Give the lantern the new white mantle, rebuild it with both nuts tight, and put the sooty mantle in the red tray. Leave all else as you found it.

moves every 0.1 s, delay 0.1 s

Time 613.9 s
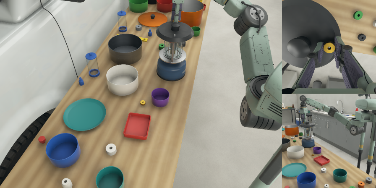C546 R537645515500600500511500599024e600620461

R501500500500441500500
R501500500500441500500
R501500500500442500500
R501500500501441500500
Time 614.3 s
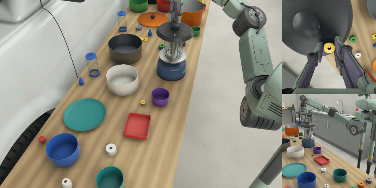C546 R537645515500600500427500568024e600622462

R500500500501441500500
R500500500500441500500e500497499
R500500500500442500500
R500500500500441500500
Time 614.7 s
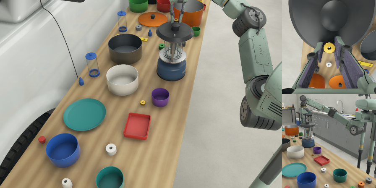C546 R537645516500600500400500492024e600622462

R500500500500449500510
R500500500500487499500
R500500500500530500500
R500500500500554500500
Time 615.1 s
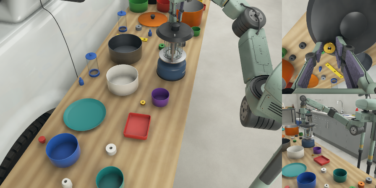C546 R537645516500600500412500453033e600623462

R501500500500558500500
R500500500500559500500
R500500500500560500500
R500500499500559500500
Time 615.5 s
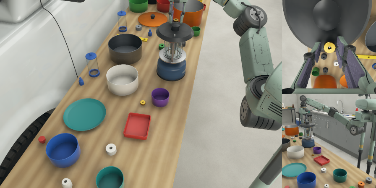C546 R538645516500600500406500533034e600621462

R500500500500559500500
R499500500500560501500
R499500500500560501500
R500500500500559500500
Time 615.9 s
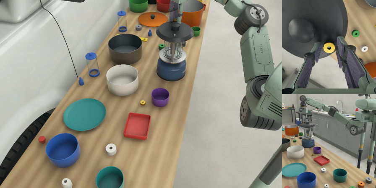C546 R537645516500600500461500592034e600619461

R500499500500560500500
R500500500500560500500e501490495
R500500500500560500500
R500500500500559500500
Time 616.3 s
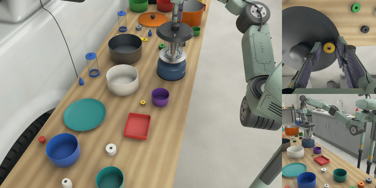C546 R537645515500600500542500591034e600616459

R500500500500559500500
R500500500500559500500
R500499500500560500500
R500500500500559500500
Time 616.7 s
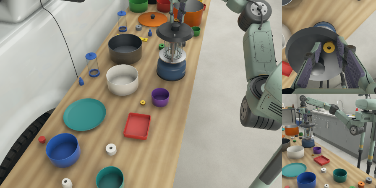C546 R537645515500600500595500530034e600613458

R500500500500560500500
R500500501501559500500e501499499
R500500501501560500500
R500500500500560500500e501501499
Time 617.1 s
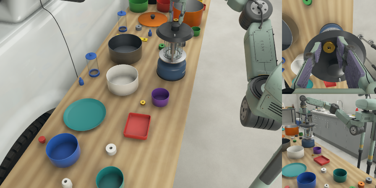C546 R537645516500600500586500449034e600610456

R500500500500560501500e501502501
R500500500500559500500
R501500500500560500500
R500500500500559500500
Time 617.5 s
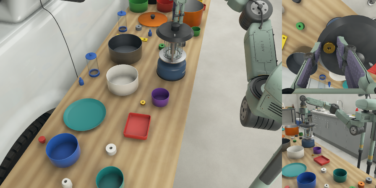C546 R537645516500600500519500402034e600611457

R501500500500556500500
R500500500500536500500
hold
hold
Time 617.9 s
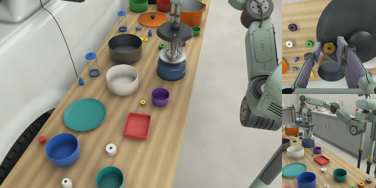C546 R537645516500600500457500410034e600608455

hold
R500500500500477500488
R500500500500454500500
R500501500500442500500
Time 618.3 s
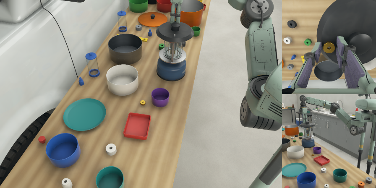C546 R537645516500600500476500403031e600608455

R500501501500441500500
R499501500499440500500
R499501500500442500500
R500501499500442500497
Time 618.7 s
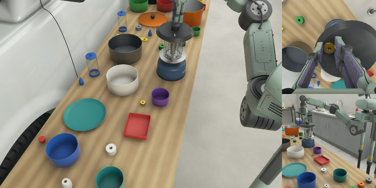C546 R537645516500600500556500417024e600611457

R500501499500442500500
R500501499500440500500
R500500499500441500500
R500500500500441500500
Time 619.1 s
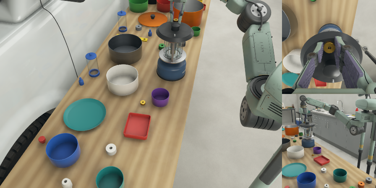C546 R537645516500600500597500475024e600614459

R501500500500440500500
R501500500500441500500
R501500500500441500500
R500500500500442500500
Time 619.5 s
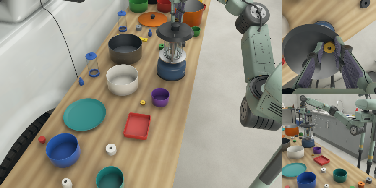C546 R537645515500600500578500563024e600617460

R500500500500440500500
R500500500500440500500
R501500500500441500500
R501500500500441500500
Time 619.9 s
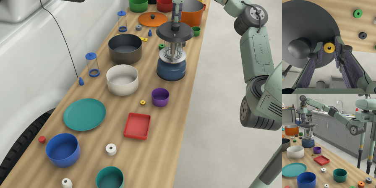C546 R537645515500600500505500600024e600619461

R500500500500441500500
R500500500500440500500
R500500500500441500500
R500500500500442500500
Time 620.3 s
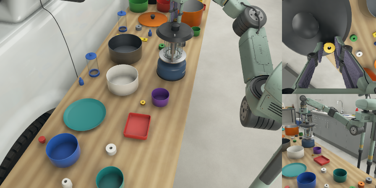C546 R537645515500600500437500578024e600621462

R500500500500440500500
R500500500500440500500e500500500
R500500500500440500500e502497498
R500500500500441500500
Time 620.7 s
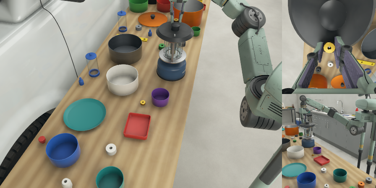C546 R537645516500600500400500496024e599622462

R500500500500449500510
R500500500500487500500
R500500500500529500500
R500500500500554500500
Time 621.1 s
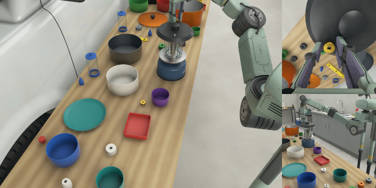C546 R537645516500600500410500456034e599622462

R501500500500559500500
R501500500500559500500
R500500499500559500500
R499500499500560500500
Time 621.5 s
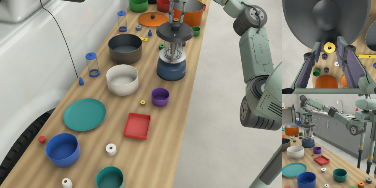C546 R538645516500600500407500535034e600620461

R499500500500559501500
R500500500500560501500
R501500500500560500500
R500499500500559500500
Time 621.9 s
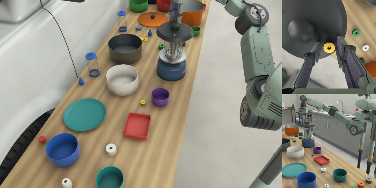C546 R537645516500600500455500589034e600618461

R499500500500560500500
R499500500500560500500
R500500500500560500500
R500499500500559500500
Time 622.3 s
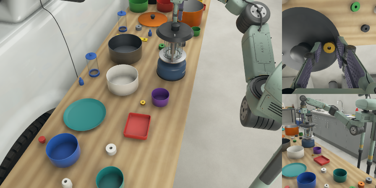C546 R537645516500600500545500589034e600616459

R500500500500560500500
R500500500500558500500
R500500500500559500500
R500500500500559501500
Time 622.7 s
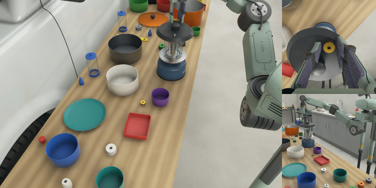C546 R537645515500600500596500526034e600613458

R500500501500559500500
R500500501500560500500e499497498
R500500500500559500500
R500500500500560500500e501501500
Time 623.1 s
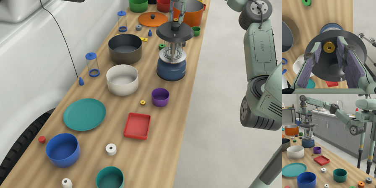C546 R537645516500600500584500446034e600611457

R500500500500559500500e501502501
R500500500500560500500
R501501500500560500500
R501499500500559500500
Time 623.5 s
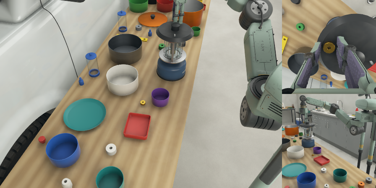C546 R537645516500600500517500401034e600611456

R500499500500556500500
R500500500500536500500
R500500500500515500500
hold
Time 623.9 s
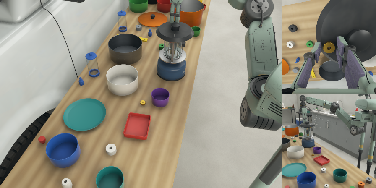C546 R537645516500600500455500411034e600608455

R500500500
R500501500500496500488
R499501500500476500500
R499501500500455500500
